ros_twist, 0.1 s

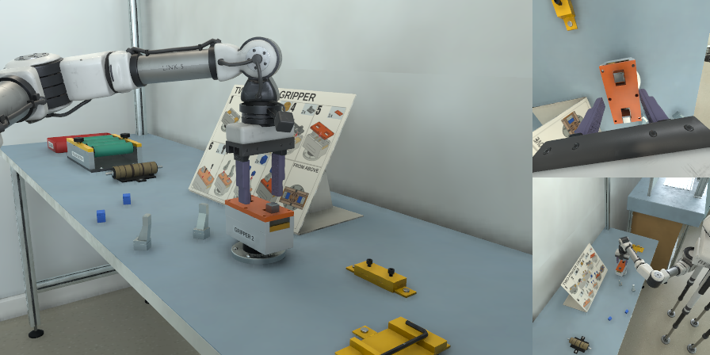R 728 90 913, 1 1 -100, -100 -7 -1, 61. Base. Camera 263 -594 1141, 55 80 -24, 82 -57 0

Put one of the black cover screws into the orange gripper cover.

twist: {linear: {x: 0.073, y: -0.116, z: 0.067}, angular: {x: -0.09, y: -0.50, z: 1.11}}
gripper: {position: 0.053}
cmd_vel: {linear: {x: 0.000, y: 0.000}, angular: {z: 0.00}}
